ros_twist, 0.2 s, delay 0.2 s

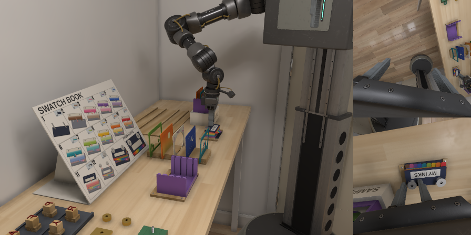R 331 -264 49, -1 0 -100, 77 64 -1, 30. L 551 350 480, 0 0 -100, 0 -100 0, 110. Base. Camera 1280 706 494, -59 -75 -30, -79 62 0

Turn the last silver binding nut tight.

right_twist: {linear: {x: 0.001, y: 0.002, z: -0.001}, angular: {x: 0.00, y: -0.01, z: 0.11}}
right_gripper: {position: 0.020}
left_twist: {linear: {x: 0.000, y: 0.000, z: 0.000}, angular: {x: 0.00, y: 0.00, z: 0.00}}
left_gripper: {position: 0.110}
cmd_vel: {linear: {x: 0.000, y: 0.000}, angular: {z: 0.00}}
